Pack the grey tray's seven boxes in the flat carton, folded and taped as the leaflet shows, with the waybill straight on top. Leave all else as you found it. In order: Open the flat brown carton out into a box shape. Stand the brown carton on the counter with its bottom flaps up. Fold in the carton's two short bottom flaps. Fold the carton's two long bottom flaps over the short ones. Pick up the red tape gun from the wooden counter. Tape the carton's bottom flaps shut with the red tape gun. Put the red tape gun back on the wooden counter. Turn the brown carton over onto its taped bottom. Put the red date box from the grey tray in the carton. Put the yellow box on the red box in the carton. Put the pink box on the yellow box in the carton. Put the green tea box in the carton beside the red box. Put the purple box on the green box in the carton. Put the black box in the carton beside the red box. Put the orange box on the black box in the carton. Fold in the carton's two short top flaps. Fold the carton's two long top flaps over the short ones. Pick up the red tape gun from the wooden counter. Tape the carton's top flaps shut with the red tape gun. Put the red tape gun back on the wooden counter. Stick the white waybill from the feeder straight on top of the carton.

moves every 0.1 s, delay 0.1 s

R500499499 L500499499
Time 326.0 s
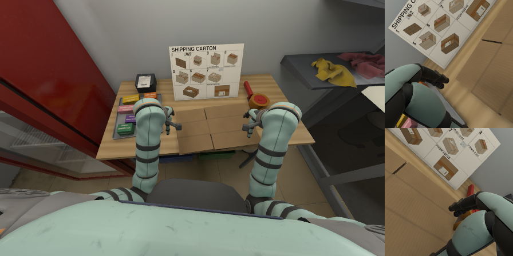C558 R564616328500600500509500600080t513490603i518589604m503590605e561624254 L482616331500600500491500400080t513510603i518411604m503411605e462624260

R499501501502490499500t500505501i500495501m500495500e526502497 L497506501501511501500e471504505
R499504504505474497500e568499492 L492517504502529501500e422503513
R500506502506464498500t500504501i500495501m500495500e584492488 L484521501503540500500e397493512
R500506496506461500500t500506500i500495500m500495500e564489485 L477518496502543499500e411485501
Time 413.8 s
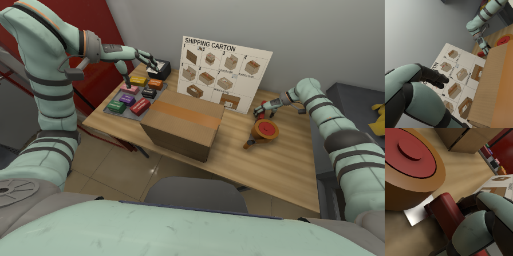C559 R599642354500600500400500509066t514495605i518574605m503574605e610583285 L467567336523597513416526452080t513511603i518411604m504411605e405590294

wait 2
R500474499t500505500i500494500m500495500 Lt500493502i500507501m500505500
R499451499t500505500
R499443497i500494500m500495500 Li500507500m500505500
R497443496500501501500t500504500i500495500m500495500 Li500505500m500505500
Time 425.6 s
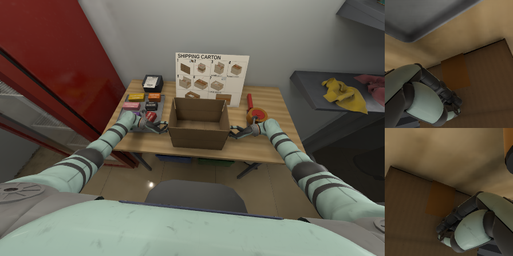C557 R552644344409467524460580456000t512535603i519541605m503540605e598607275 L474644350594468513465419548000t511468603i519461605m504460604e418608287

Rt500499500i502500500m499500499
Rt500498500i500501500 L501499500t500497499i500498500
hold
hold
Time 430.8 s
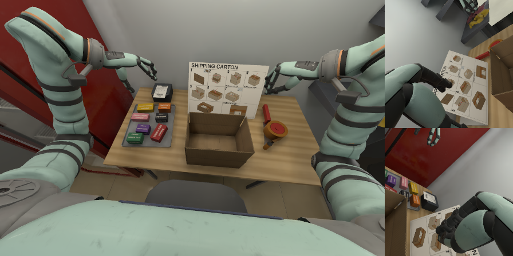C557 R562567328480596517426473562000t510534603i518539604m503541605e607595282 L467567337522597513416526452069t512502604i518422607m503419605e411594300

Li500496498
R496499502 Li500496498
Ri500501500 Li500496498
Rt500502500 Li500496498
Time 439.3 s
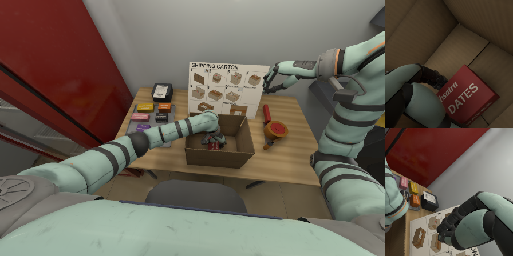C557 R562567329480597517426474562000t510535604i518541605m503542605e607595281 L534657326474597502404474508071t513504605i517420606m503420606e456603301

L499490499i501497499
L499469499
L499449499
L499439499i500501501m500501501
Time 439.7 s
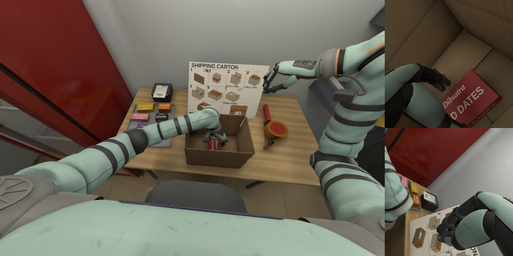C557 R562567329480597517426474562000t510535604i518541605m503542605e607595281 L534648326474597503404474508073t513503605i518417605m504417605e455601302

L499435499
L499433499e501469521
L493437502500497500500i500501500e497469519
L482445511500492499500
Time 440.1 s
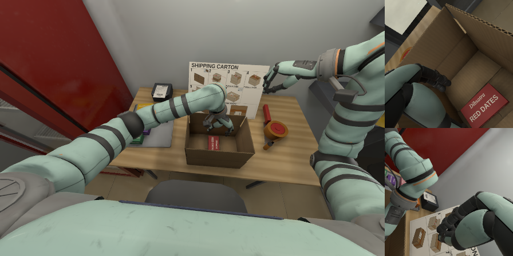C557 R562567329480597517426474562000t510535604i518541605m503542605e607595281 L534620326475597503404474507072t513503605i518418606m504418606e454590311

L468458520501485498500
L454479529502479498500
L445494534503475498500e453501495
L443498535503474497500e455505490
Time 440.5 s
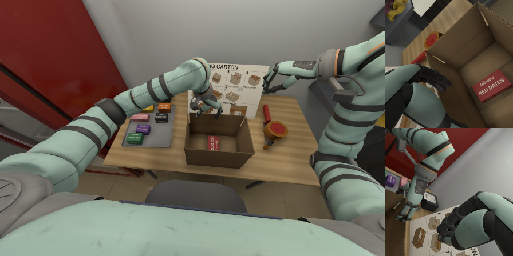C557 R561568329480597517426474562000t510535604i518541605m503542605e607595281 L521607335477597500404477486071t513503605i518419606m504419606e441580316

L445499535503474497500e458503488
L446500535503474497500e462501487
Rt500501499 L446503535503474497500e466503485
L447508534503475498500e471506484
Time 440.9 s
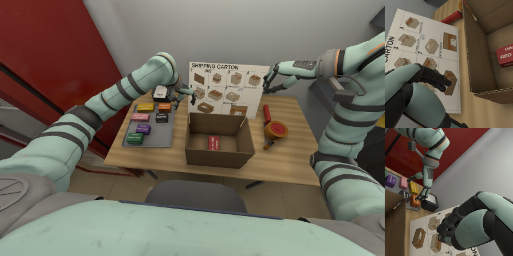C557 R562567329480597517426474562000t510535604i518541605m503542605e607595281 L494607353484599495418484444071t513503605i518419606m504419606e422582311

L450515532503476498500
L453523530504477498500
L455527529504478498500
L455529528503478498500
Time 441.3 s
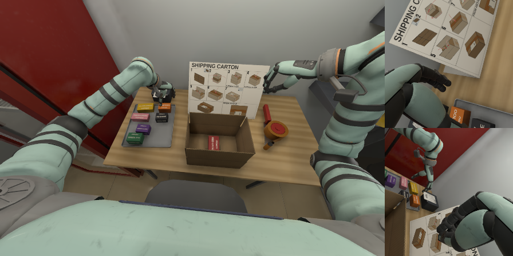C557 R562567329480597517426474562000t510535603i518541605m503542605e608595281 L473615367490599495443490418071t513503605i518419606m504419606e411585303

L456530528503479498500
L457530528504479498500
L457530527504479498500
L457530527504479498500
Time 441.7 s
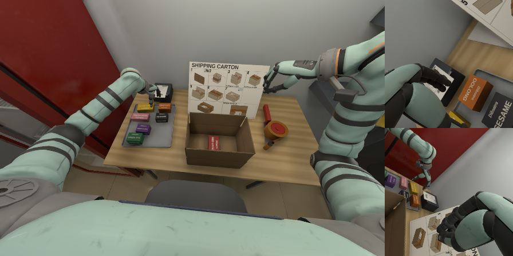C557 R562567329480597517426474562000t510535603i518541605m503542605e608595281 L453628380495600496472495404072t513503605i518419606m504419606e408590298

L457530528504479498500
L457530528503479498500
Rt499502500 L466524522503483498500
L484511510502491500500
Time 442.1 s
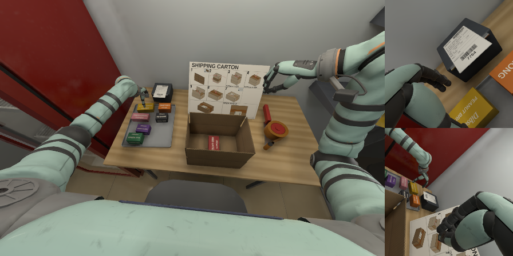C557 R562567329480597517426474562000t510535603i518541605m503542605e608595281 L436640391500600498500498400072t513503605i518419606m504419606e411592299

L497502501
hold
hold
hold
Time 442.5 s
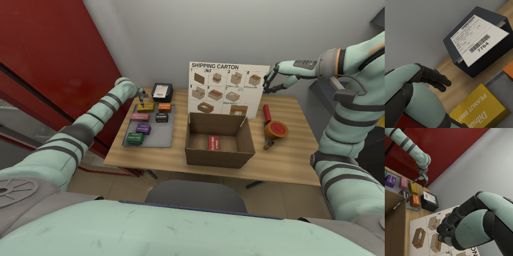C557 R562567328480597517426474562000t510535604i518541605m503542605e608595281 L432644394500600500508500400072t513503605i518419606m504419606e413592300

hold
L501499499
hold
hold
L501516499t500498500i500501500m499501500
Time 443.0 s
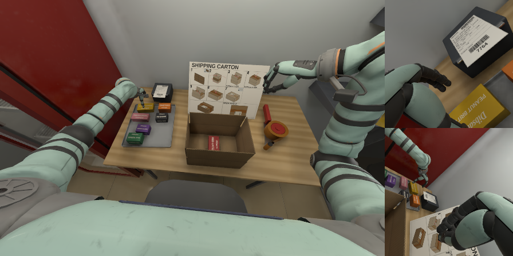C557 R562567329480597517426474562000t510535604i518541605m503542605e608595281 L432644394500600500508500400072t513503605i518419606m504419606e413592300

L500531499t500496500i500504500m499504500
L500528499t500496500
L500518499501500500500t500496500i500504500m500504500
L500508498t500496500i500504500m500504500
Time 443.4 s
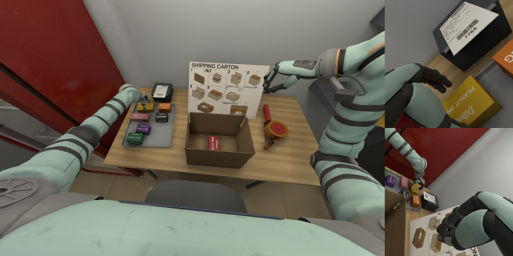C557 R562567329480597517426474562000t510535604i518541605m503542605e608595281 L432653394500600499508500400067t513501605i518421606m503421606e417595300

L500501498t500496500i500504500m500504500
Lt500496500i500504500m500505500
Lt500496500i500504500m500505500
Lt500501500i500504500m500505500
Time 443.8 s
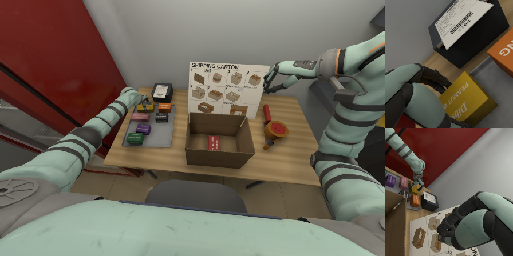C557 R562567328480597517426474562000t510535604i518541605m503542605e608595281 L432656394500600500508500400057t513496605i518426606m503426606e418596300

Li500504500m500505500
Rt500501499 Li500504500m500501500
L500494499i500505500
L501476498i500501500
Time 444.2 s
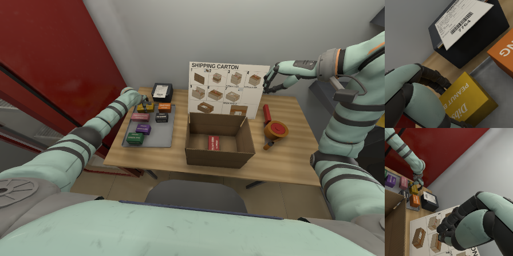C557 R562567328480597517426474562000t510535604i518541605m503542605e608595281 L432656394500600500508500400054t513497605i518431606m503430606e418595300

L504457496500502500500t500494500i500502500m500503499
L515451488500507500500t500487500i499506499m500506499
L527454480500513500500t501482499i499510499m500508499
Rt500502500 L536458474499518500500t500500499i500502500m500502500
